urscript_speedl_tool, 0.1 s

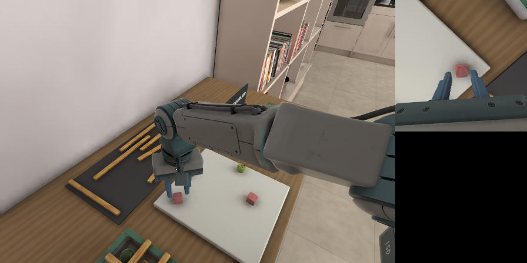R -29 480 365, 0 100 0, -97 0 -24, 35. Base. Camera 537, 3 62 79, 100 -4 0

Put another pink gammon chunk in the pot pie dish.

speedl(in_tool([0.000, 0.000, 0.041, 0.00, 0.00, 0.04]), a=5)
rq_move(175)
set_base([0.000, 0.000, 0.00])
